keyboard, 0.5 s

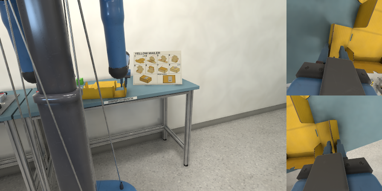R -160 384 1281, -10 97 20, 99 10 4, 20. L -541 383 1265, 9 97 21, 99 -10 4, 36. Base. Camera 1302, -1 34 94, 100 4 0

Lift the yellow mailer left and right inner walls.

R> d1 x20 L> a1 x36
